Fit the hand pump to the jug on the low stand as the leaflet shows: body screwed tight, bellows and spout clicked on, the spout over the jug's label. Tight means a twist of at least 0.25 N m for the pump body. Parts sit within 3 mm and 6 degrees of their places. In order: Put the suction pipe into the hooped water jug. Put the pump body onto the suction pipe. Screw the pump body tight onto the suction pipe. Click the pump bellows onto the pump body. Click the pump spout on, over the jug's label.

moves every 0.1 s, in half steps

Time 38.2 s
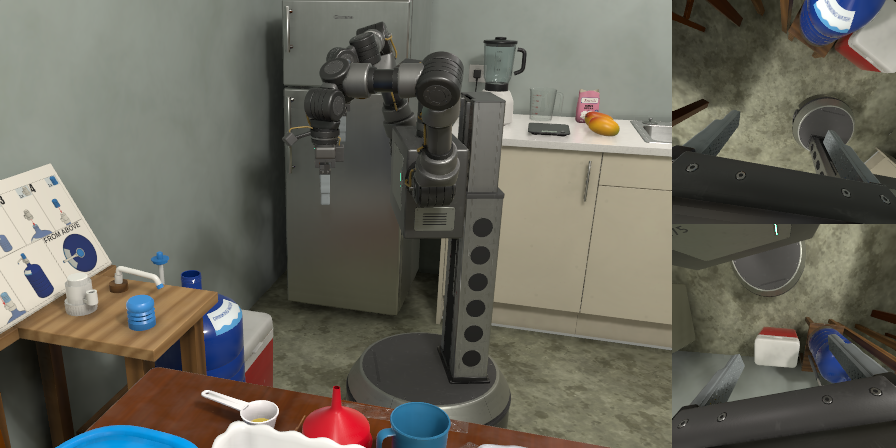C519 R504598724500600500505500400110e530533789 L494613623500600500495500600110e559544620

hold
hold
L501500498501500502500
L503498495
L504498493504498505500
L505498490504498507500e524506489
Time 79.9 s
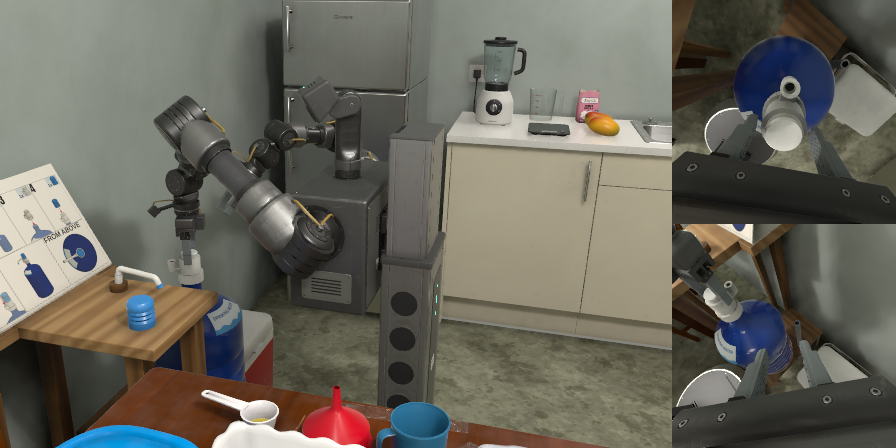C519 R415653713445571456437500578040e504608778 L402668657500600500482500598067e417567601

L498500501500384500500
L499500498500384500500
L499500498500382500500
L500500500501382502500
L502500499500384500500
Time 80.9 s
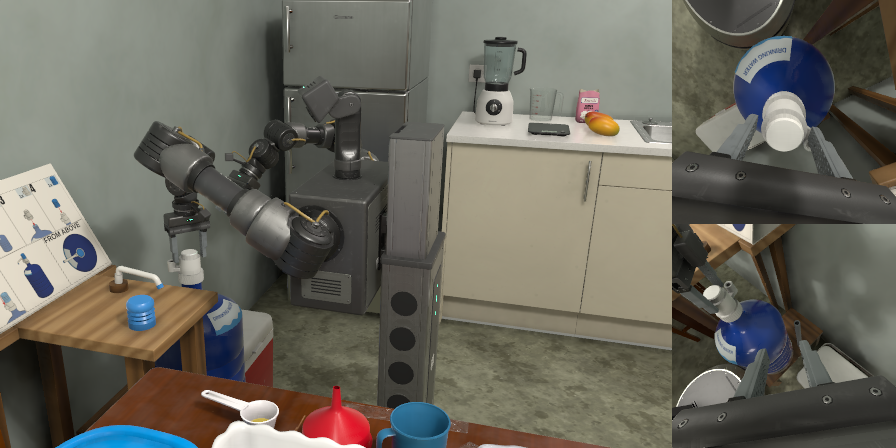C519 R415653713445571456437500578040e504608778 L402668657500600500422500437067e407580597

L500500500500382500500e498502499
L501500498500384500500
L502500499500384500500e502496501
L500500500500384500500
L500498500498392501500e505492503
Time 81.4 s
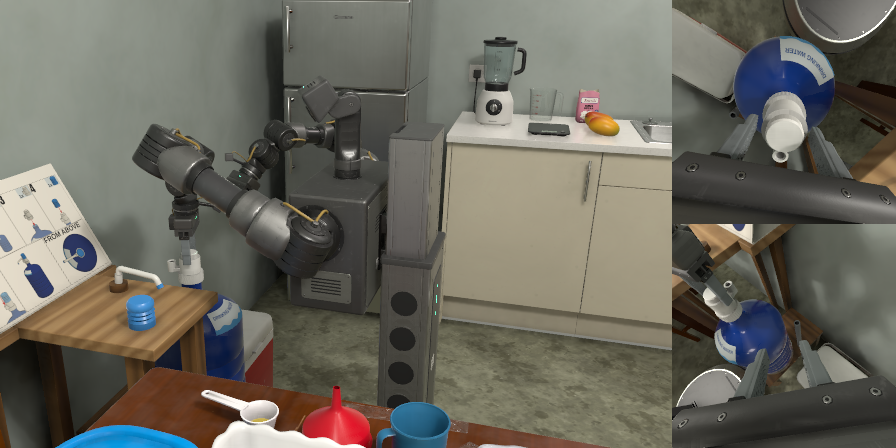C519 R415653713445571456437500578040e504608778 L402668657500600500515500401067e406581597

L500500500500432500500
L499500498500472500500
hold
L500500500500500500494
hold
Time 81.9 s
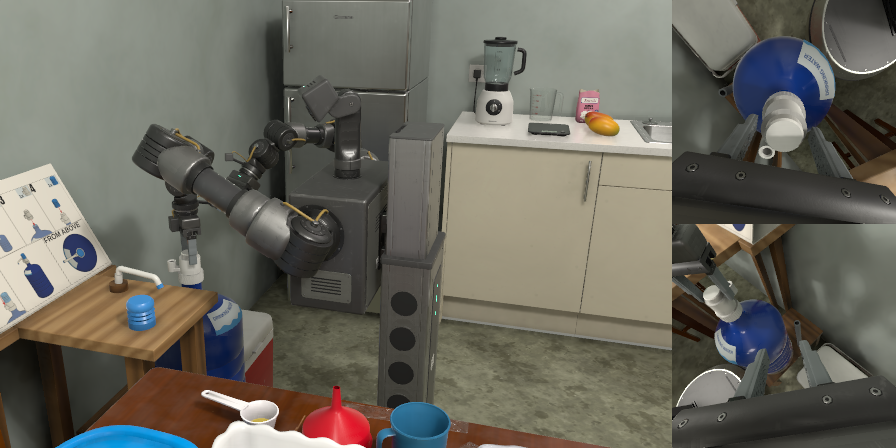C519 R415653713445571456437500578040e504608778 L402668657500600500545500411066e406580597

L500498500500500500494
L500500500500500500494
hold
L500500500500500500494
hold
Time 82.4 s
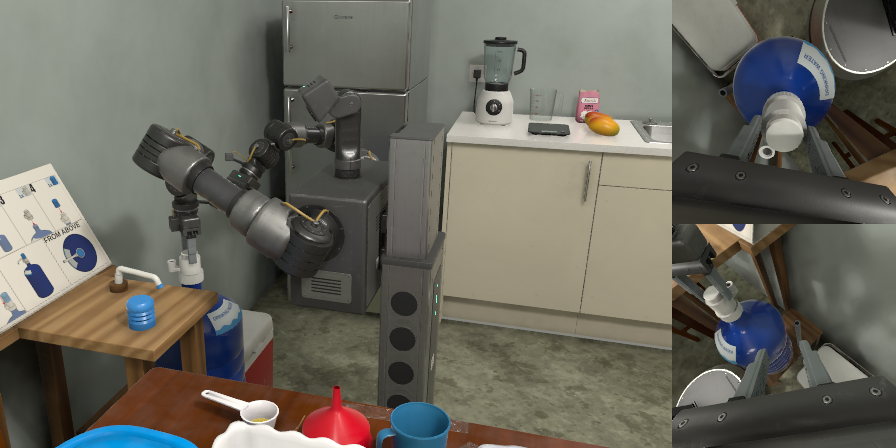C519 R415653713445571456437500578040e504608778 L402668657500600500545500411056e406580597

L500500500500500500494
hold
hold
L500500500500520500500
L500500500500542500500e509486502
L500500500500570500500
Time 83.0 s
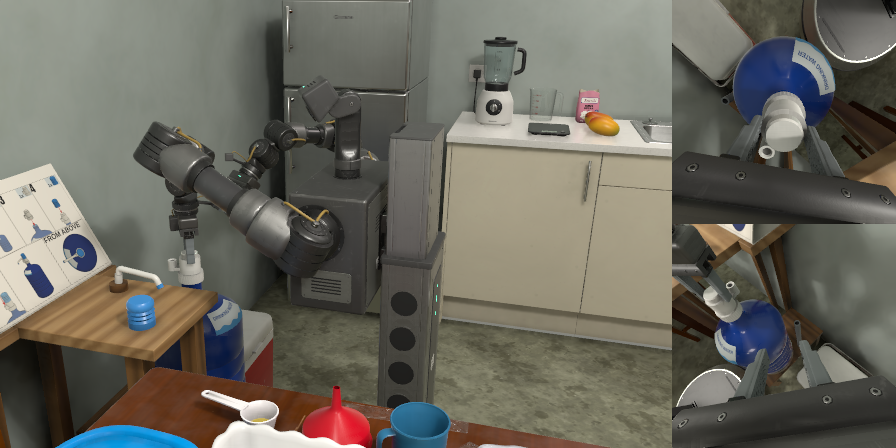C519 R415653713445571456437500578040e504608778 L402668657500600500527500404055e407579597

L500500500500590500500
L500500500500602500500
L500500500500604500500e518476505
L500500500500606500500
L500500500500606500500
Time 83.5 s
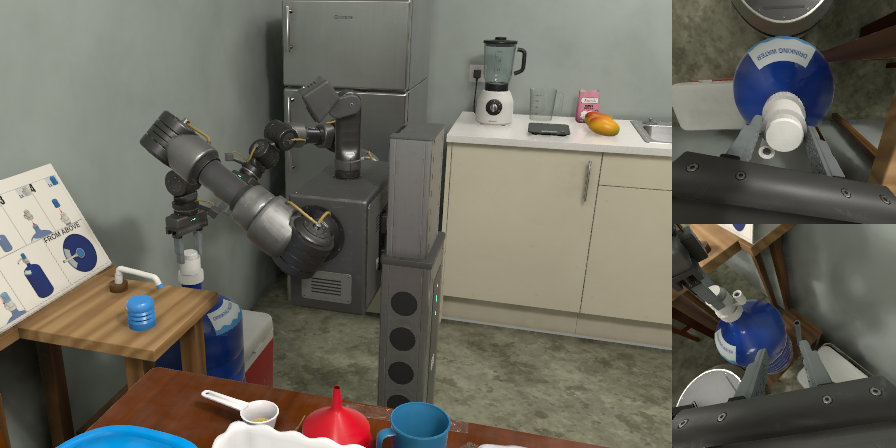C519 R415653713445571456437500578040e504608778 L402668657500600500441500420055e411574599

L500500500500606500500
L500500500502606499500
L500500500502604499500e521476509
L501500502502604499500
L501500502500606500500
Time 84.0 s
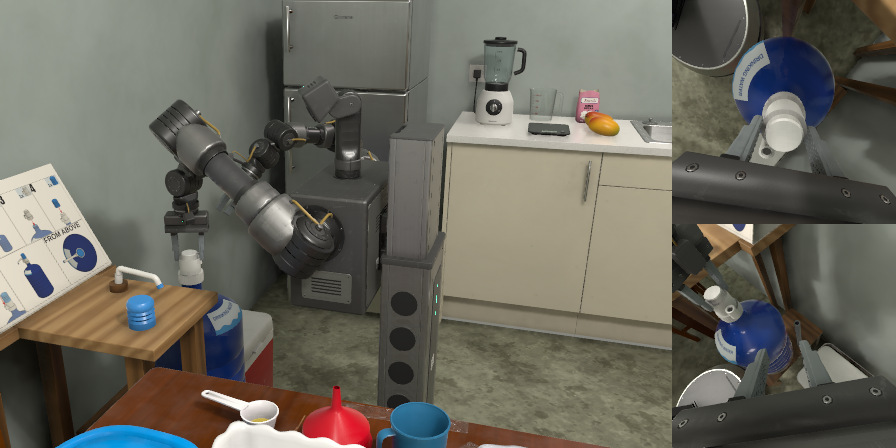C519 R415653713445571456437500578040e504608778 L402668657500600500400500500055e416568601

L501500502500606500500e507494502
L501500502500606500500
L500500500500604500500e498502499
L501500502500604500500e493504498
L500500500499602498500
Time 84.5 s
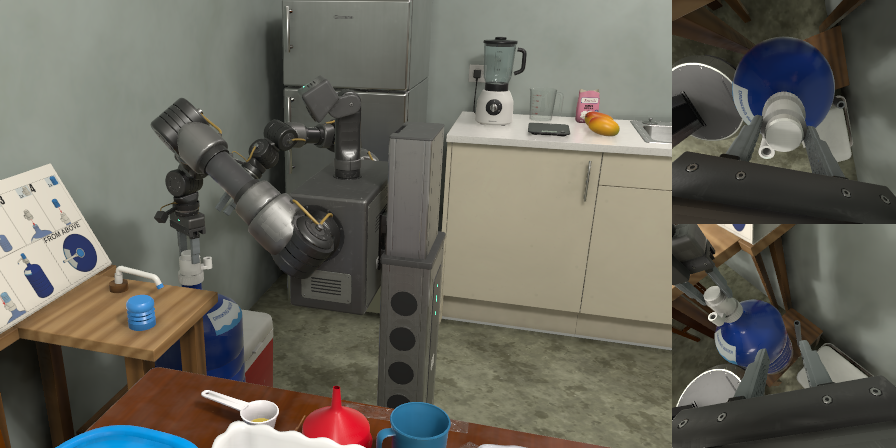C519 R415653713445571456437500578040e504608778 L402668657499600500434500575055e417567601

L501500502499588498500
L500500500499572498500
L500500500499554498500
L502500499500542500500
L502500499500530500500
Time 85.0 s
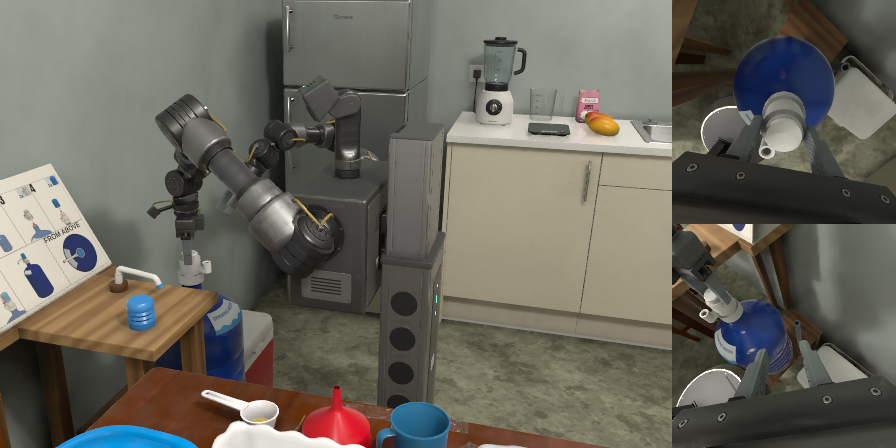C519 R415653713445571456437500578040e504608778 L402668657500600500488500599055e419565602

L500500500500522500500
L500500500500518500500
L500500500500516500500
L500500500500512500500
hold
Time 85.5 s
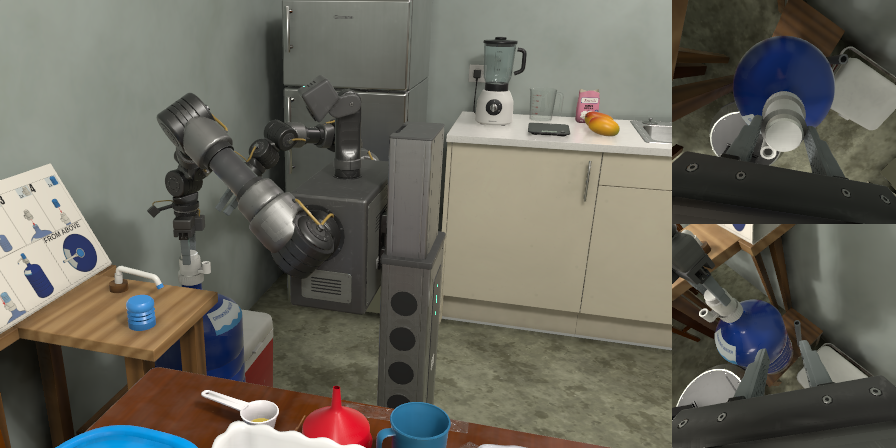C519 R415653713445571456437500578040e504608778 L402668657500600500500500600055e420565602

hold
L500500500500504500525
hold
hold
hold
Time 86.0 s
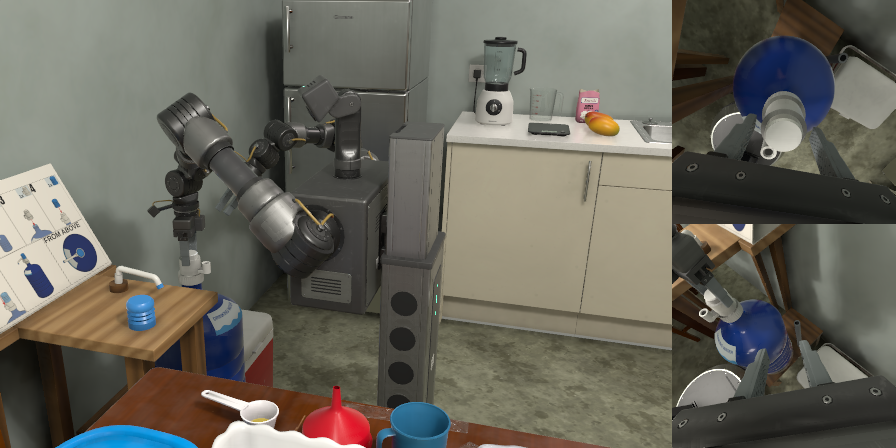C519 R415653713445571456437500578040e504608778 L402668657500600500502500600078e420565602

hold
hold
L500488500500498500500
L502464499500492500500
L500440485500482500500
L497426461500474500500
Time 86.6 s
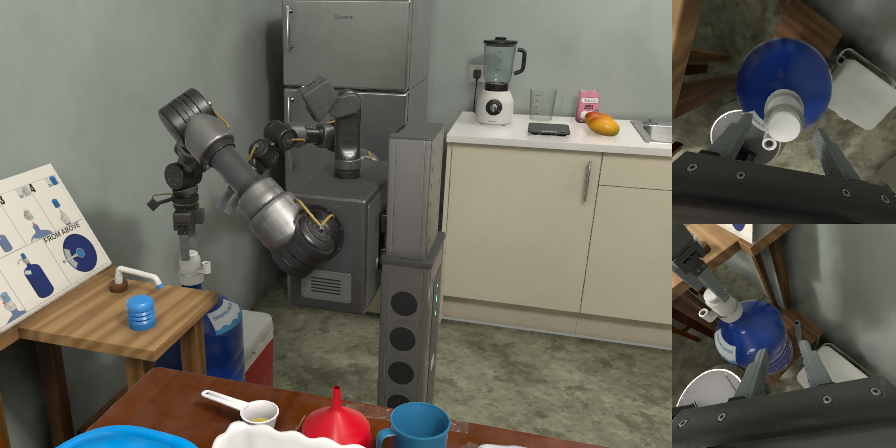C519 R415653714445571455437500578040e504608778 L402662656500600500496500600080e421561600

L495430433500468500500
L495446408500468500500
L495464395500470500500
L493474390499470498500
L493480390499470498500e483494390
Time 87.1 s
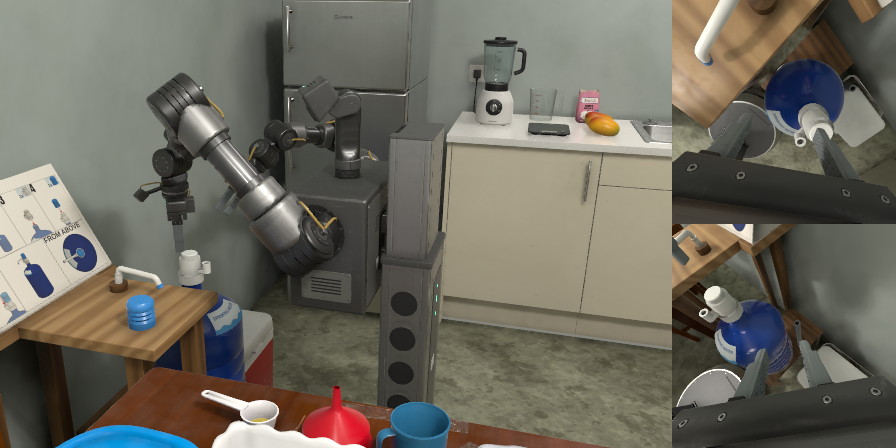C519 R415653713445571455437500578040e504608778 L401650636500600501472499596080e422551577

L493486388498470501500e485502390
L492492386498470501500e485512388
L492496386498472501500e489516389
L493498388499472498500e491524388
L492500386499470498500e497530387
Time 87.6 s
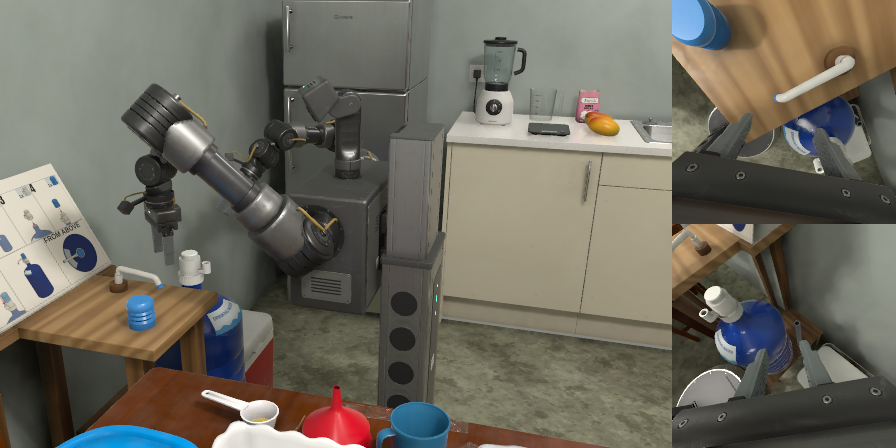C519 R415653713445571455437500578040e504608778 L399647605500600501446499584080e418554547

L492502386498470501500e501536387
L493502388498470501500e507540394
L493506390498470501500
L494516391498472501500
L494520406498476499500
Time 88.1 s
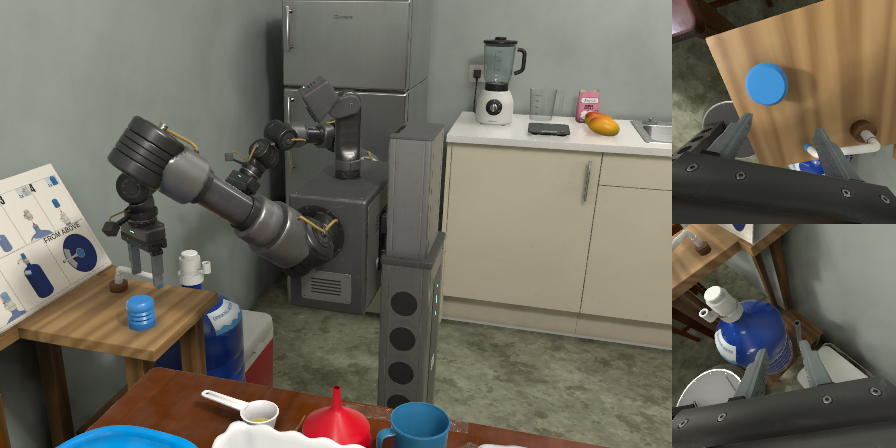C519 R415653713445571455437500578040e504608778 L397648579500600501427499569080e421564520

L494520429499480498500
L496512457498488501500
L499506482
hold
L500500500500500500500
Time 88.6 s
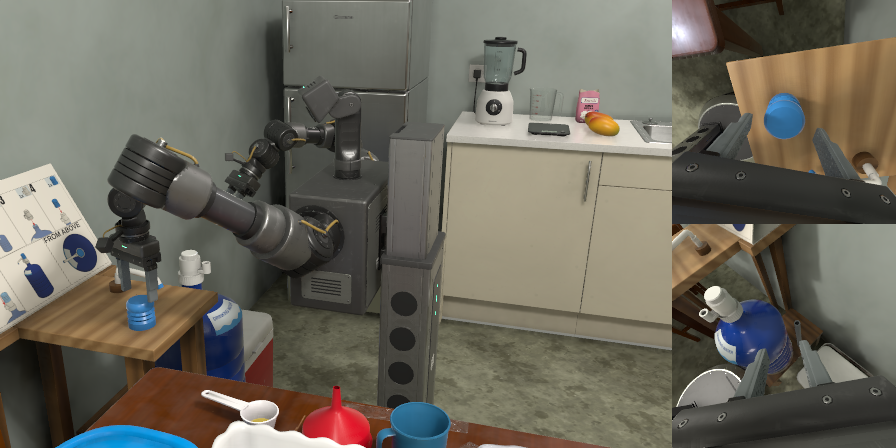C519 R415653713445571456437500578040e504608778 L396651566500600500420500560080e423568511

hold
L500504500
L501522502
L501542502e484514502
L500552500
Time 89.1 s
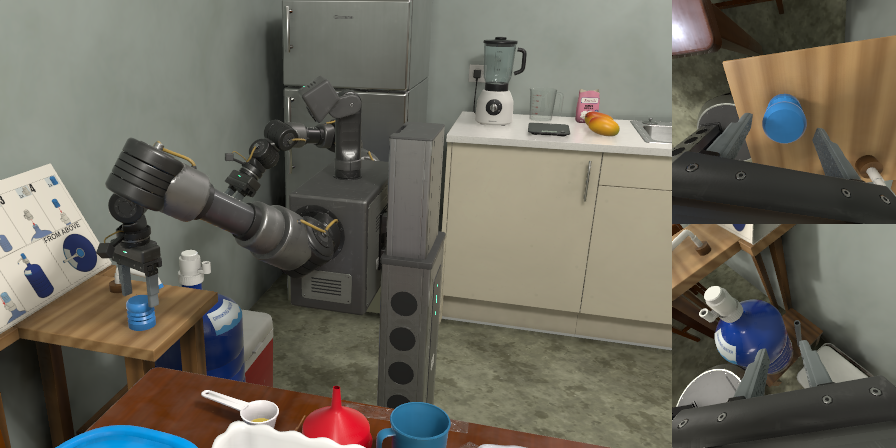C519 R415653713445571456437500578040e504608778 L396656566500600500420500560080e422570511

L499548498
L500530500
L500512500
hold
L502500499500500500492
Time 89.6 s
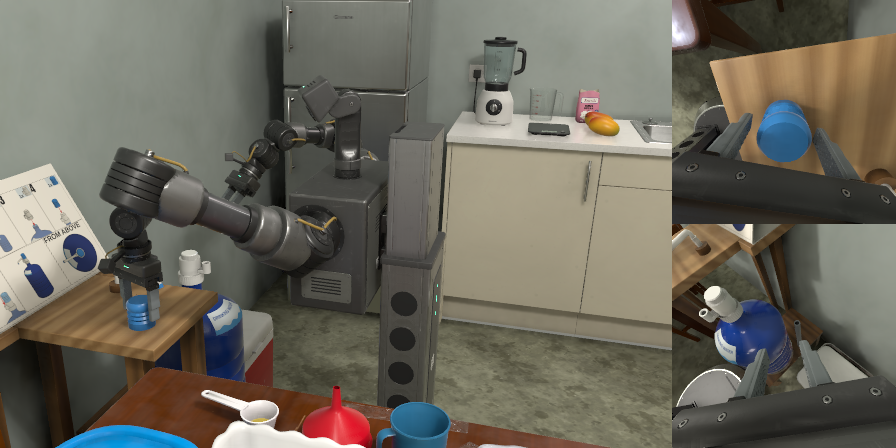C519 R415653713445571456437500578040e504608778 L396662566500600500420500560080e419573512

hold
hold
L500498500500500500492
hold
L500500500500500500492
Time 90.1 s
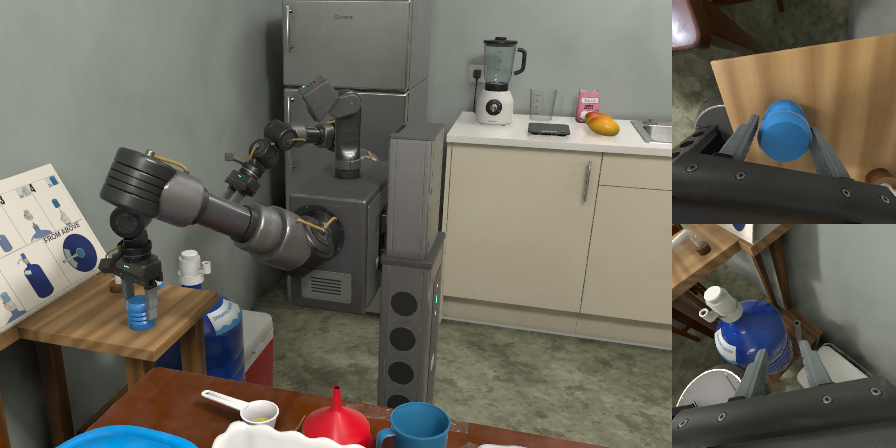C519 R415653713445571456437500578040e504608778 L396662566500600500420500560064e419573512

hold
L500500500500500500492
hold
hold
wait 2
L500476500
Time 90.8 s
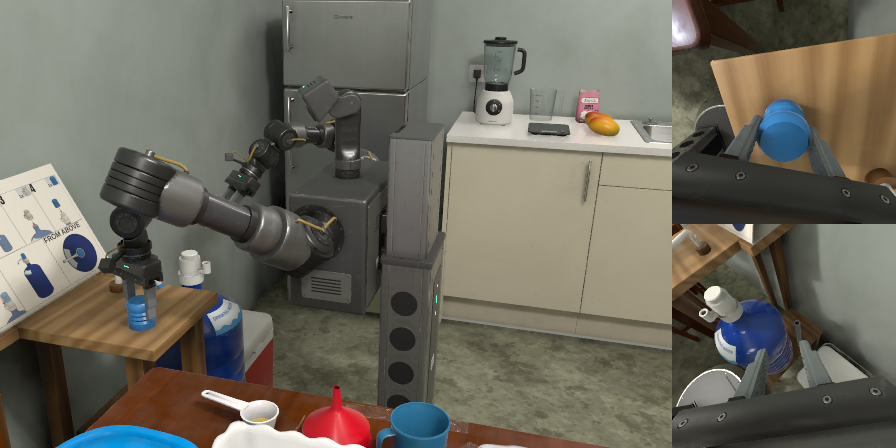C519 R415653713445571456437500578040e504608778 L396662566500600500420500560057e419573512

L500450500
L500422508
L501412518500498500500e531448520
L502428545500486500500
L506456573500474500500
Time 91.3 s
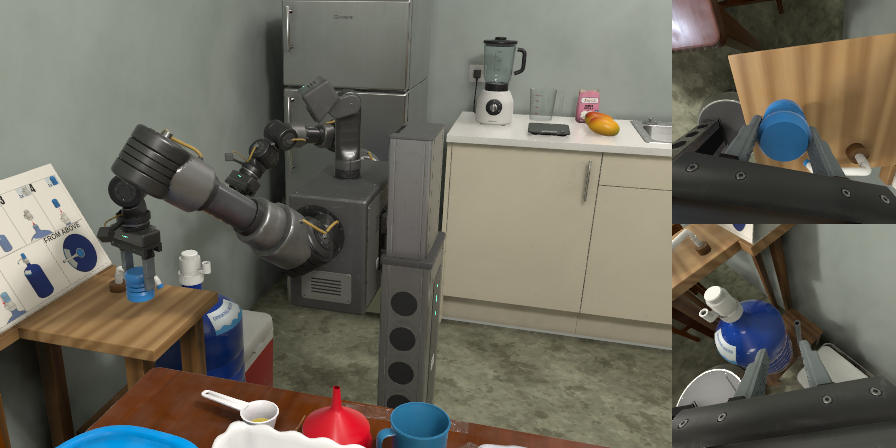C519 R415653713445571456437500578040e504608778 L396646568500600500419499558057e425564515

L506482594499466498500
L505494605500464500500
L506500609500464500500
L507500612502466499500e474484597
L507500610502466499500
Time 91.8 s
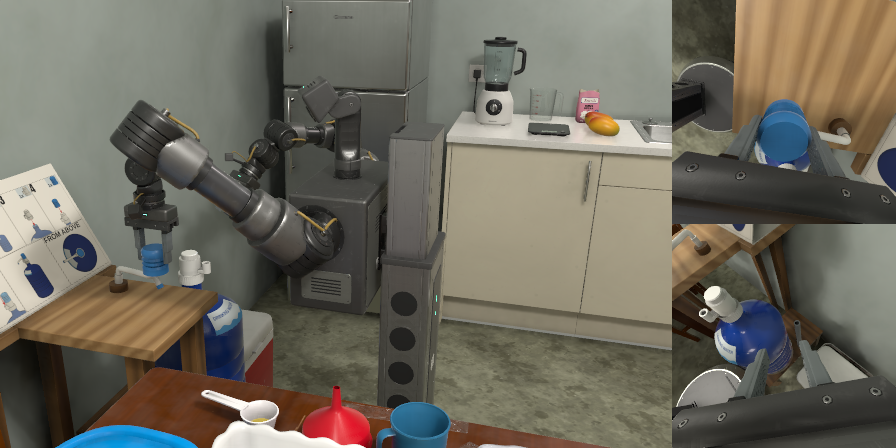C519 R415653713445571456437500578040e504608778 L398643593500600499405500532057e417558538

L507500610502464501500
L507502610501464502500
L506502609500464500500
L508508608500464500500
L508514608502464501500
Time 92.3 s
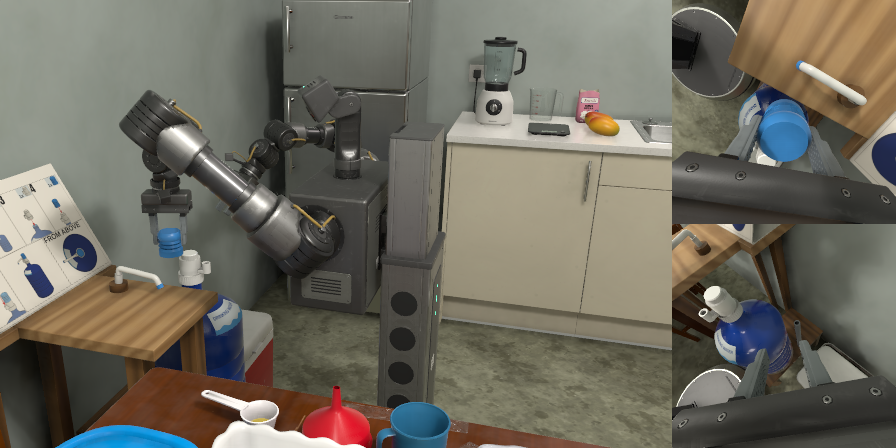C519 R415653713445571456437500578040e504608778 L400643624500600499400500497057e413558565

L507522604502466501500e497518599
L507528604502466501500
L506532600500466500500
L505534592500468500500
L503528570501476502500
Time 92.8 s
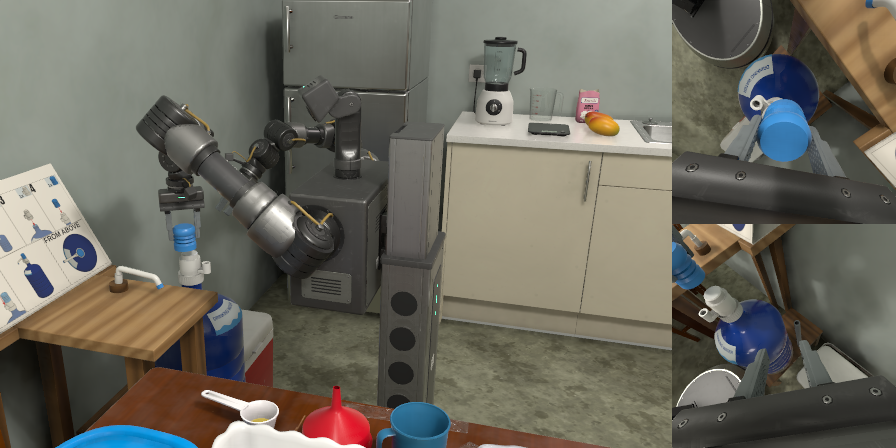C519 R415653714445571456437500578040e504608778 L402651650501600499406500467057e413565590

L502518545502484501500
L500506521502492501500
L500502506
hold
L500500500500500500500
hold
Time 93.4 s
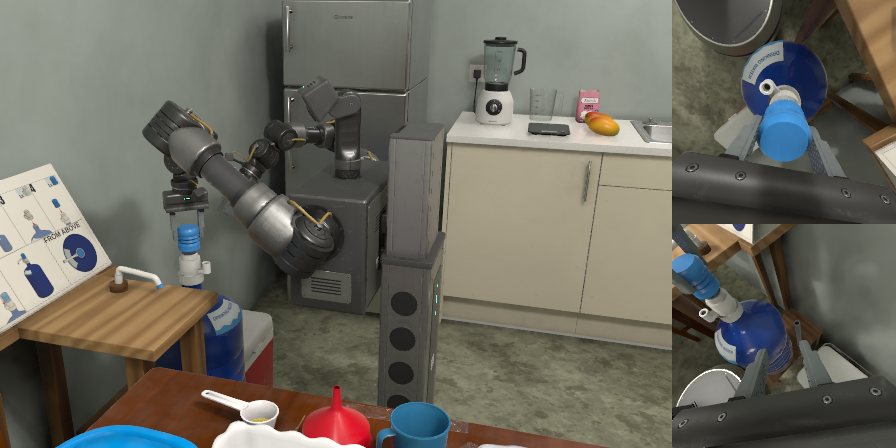C519 R415653713445571456437500578040e504608778 L402653657500600500408500460057e413568596

L499508498
L500524500
L500534500
L500534500
L500528500
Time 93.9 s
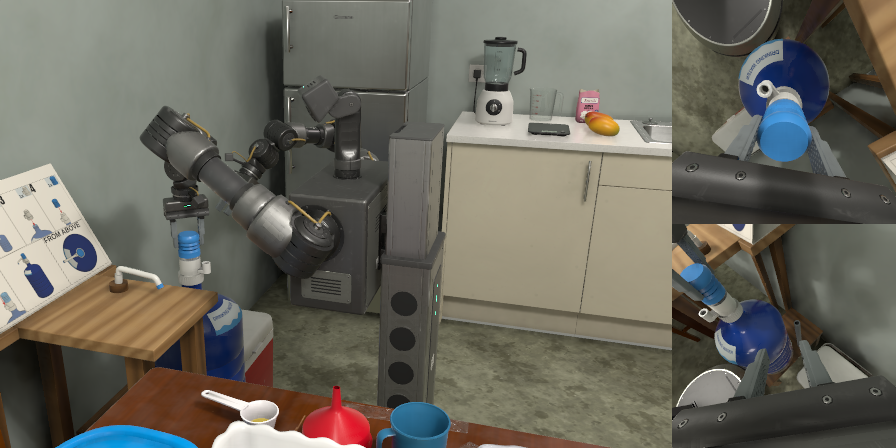C519 R415653714445571456437500578040e504608778 L402659657500600500408500460057e411571597

L500522500
L500518500
hold
L500514500
L500504500
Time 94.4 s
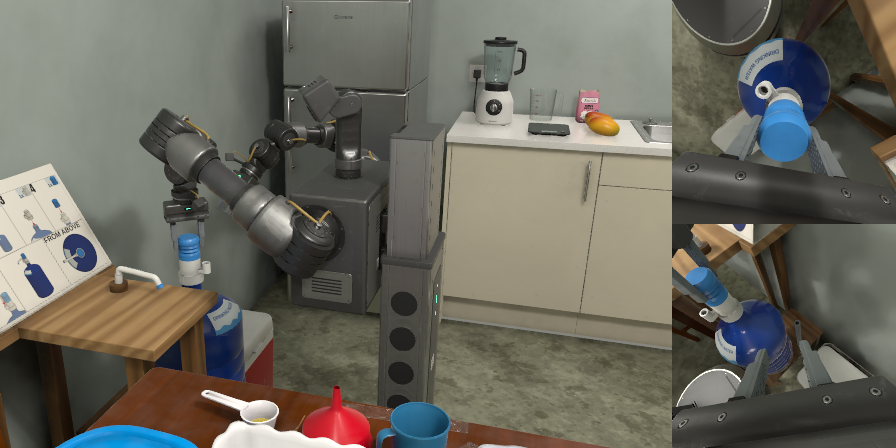C519 R415653713445571456437500578040e504608778 L402660657500600500408500460057e411572597

L502498499
L502494499
L500492500
hold
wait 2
L502496499
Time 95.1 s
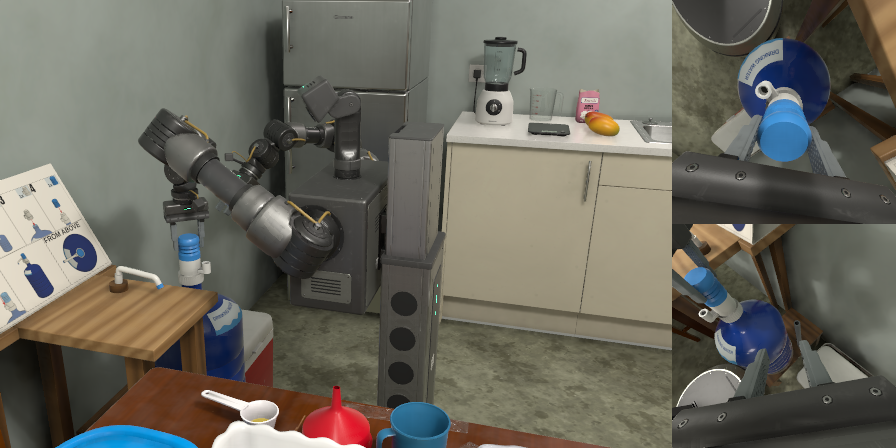C519 R414653714445571456437500578040e504608778 L402660657500600500408500460057e411572597

L502498499500500500521
hold
hold
L500500500
L500498500
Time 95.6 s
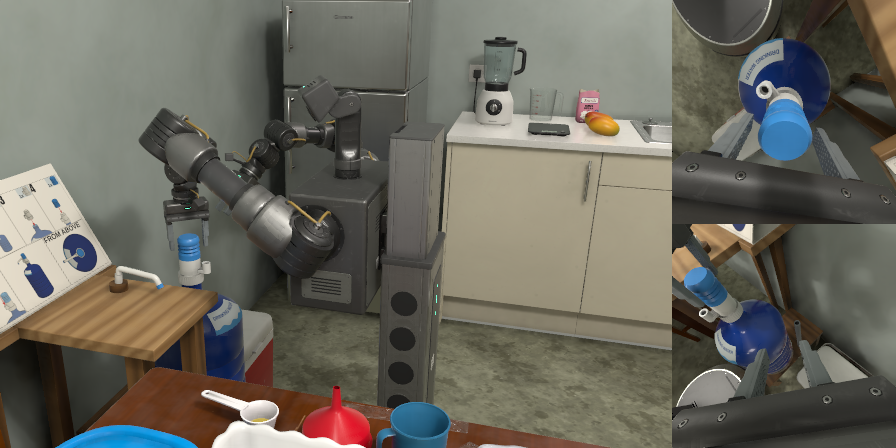C519 R415653713445571456437500578040e504608778 L402659657500600500408500460078e411572597

L500480500500492500500
L499460498501484502500
L493442490501476504500
L485438477501470504500
L470452454501464504500
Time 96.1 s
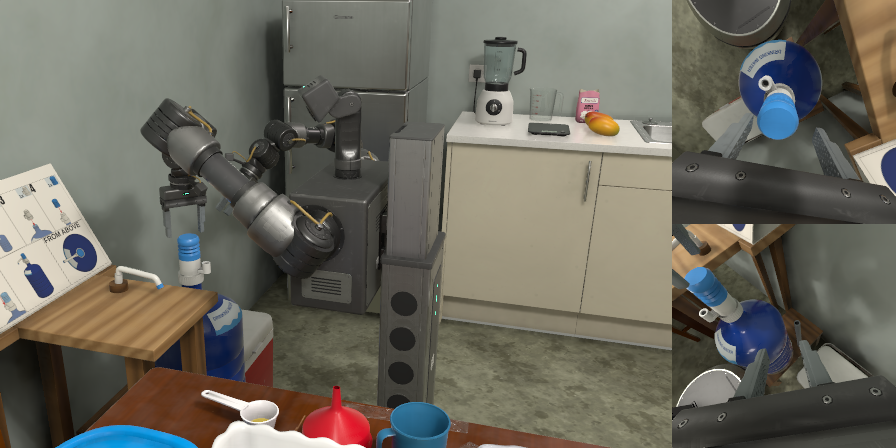C519 R415653714445571455437500578040e504608778 L400648654497600501418498443078e413567593

L458474433503464503492
L450488419503464503500e489482424
L446492413503464503492e497478424
L447494415503464503500e495486424
L447496417504466505492
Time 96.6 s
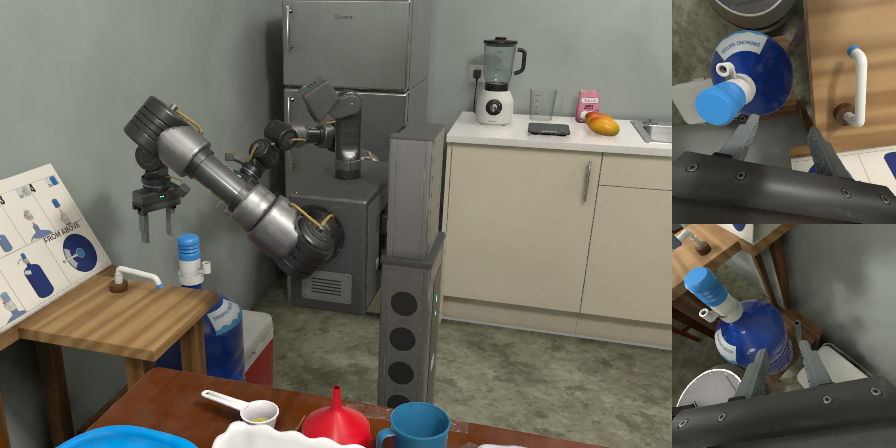C519 R415653714445571455437500578040e504608778 L387645633494600503440498420058e411563575

L447498415504466505500
L447500415503464503492
L450508419503464503500
L453516424503466503497
L465522441503474503500
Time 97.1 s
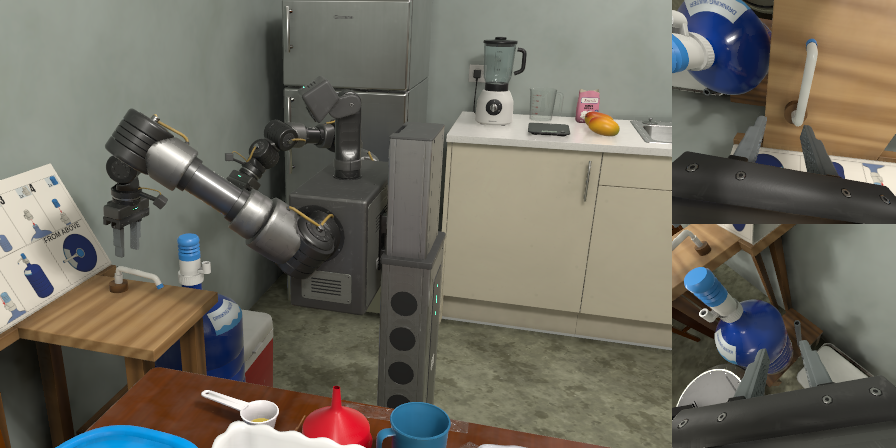C519 R415653713445571455437500578040e504608778 L375646615490599503465500407045e407566556

L474522462503482503500
L488514480501490502500
hold
hold
hold
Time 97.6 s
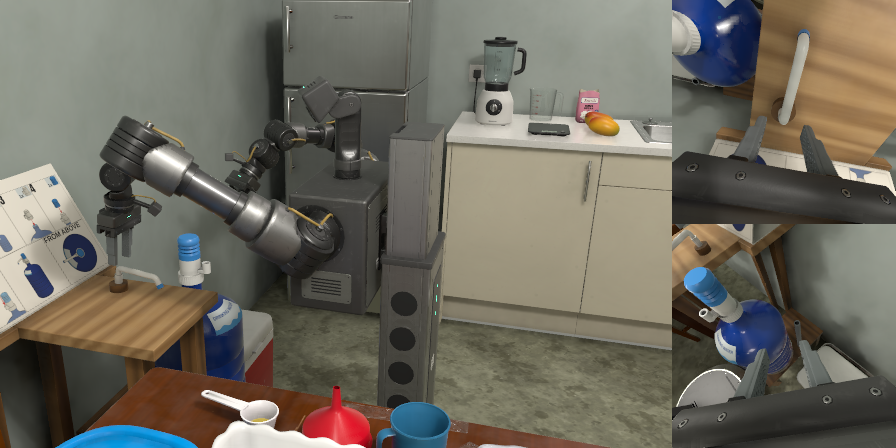C519 R415653714445571456437500578040e504608778 L372649609489599503473500404045e406568552

L500500500
L498510501
L496524501
L496536501
L496538501e489514505
L498530501
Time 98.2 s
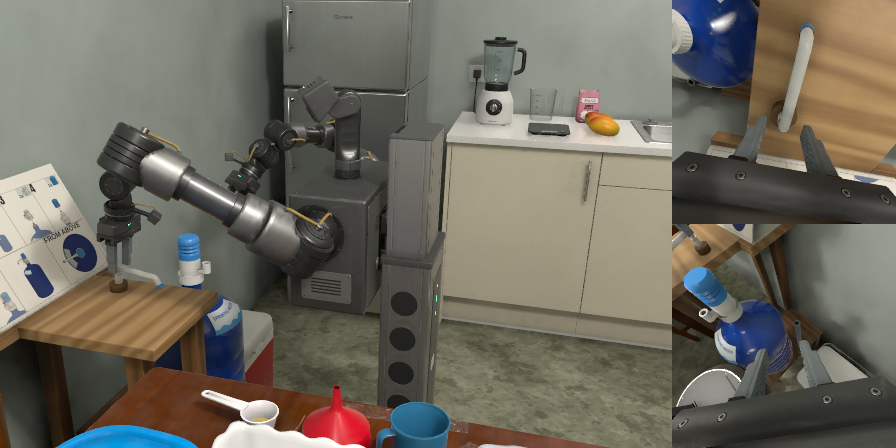C519 R414653713445571456437500578040e504608778 L371656609489599503473500404045e404571553

hold
L500502500
hold
L500498500500500500492
L500500500
hold
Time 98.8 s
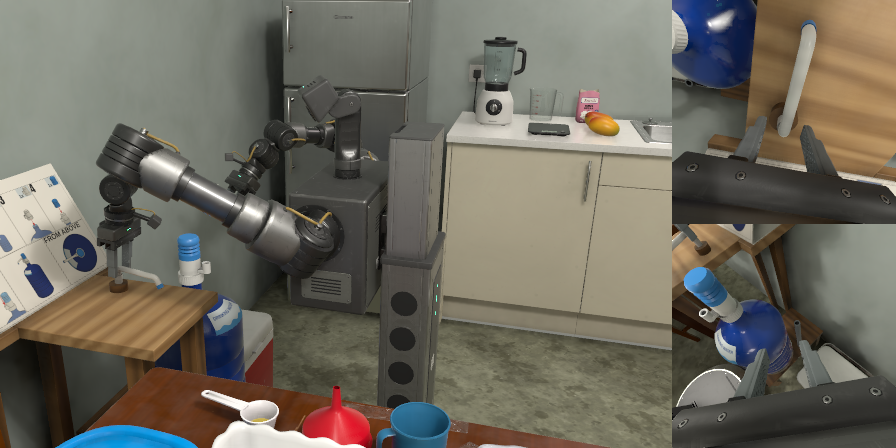C519 R415653713445571456437500578040e504608778 L371657610489599503473500404045e403572553

hold
L500500500500500500492
hold
L500500500500500500492
hold
